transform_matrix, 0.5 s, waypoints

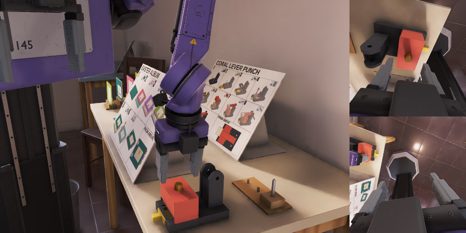R 334 -132 1134, 0 0 -100, 0 -100 0, 94. L 387 101 892, -17 11 -98, -50 -87 -1, 62. Base. Camera 733 -337 1190, -60 74 -30, 78 63 -1
right matrix: 1.000 0.001 0.000 0.334 0.001 -1.000 0.000 -0.132 0.000 0.000 -1.000 1.134; gripper: 0.094
left matrix: 0.850 -0.498 -0.172 0.387 -0.486 -0.867 0.110 0.101 -0.204 -0.010 -0.979 0.892; gripper: 0.062
base: 0.000 0.000 0.000

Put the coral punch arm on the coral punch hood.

right matrix: 1.000 0.001 0.001 0.344 0.001 -1.000 0.001 -0.143 0.001 -0.001 -1.000 1.150
left matrix: 0.841 -0.513 -0.173 0.386 -0.500 -0.859 0.113 0.115 -0.206 -0.009 -0.978 0.915; gripper: 0.047
